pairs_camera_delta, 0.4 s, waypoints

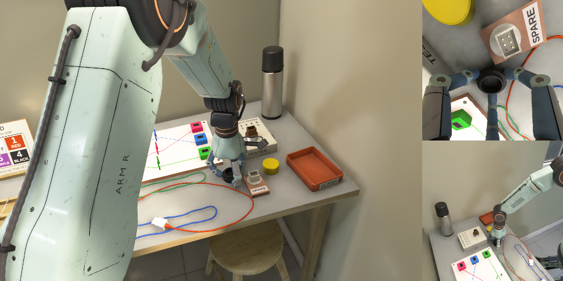R 56 96 759, 11 79 60, -68 50 -54, 47, tips 0 -34 145, 26 15 144, -27 15 145. Base. Camera 554, -12 -79 -60

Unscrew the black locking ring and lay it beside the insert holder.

position x=+0 y=-2 z=-1 grip=+28 thumb thumb_x=+0 thumb_y=-8 thumb_z=+2 index index_x=+13 index_y=+8 index_z=+3 middle middle_x=-14 middle_y=+9 middle_z=+2 | base forward=-1 left=+0 turn_left=+0.0
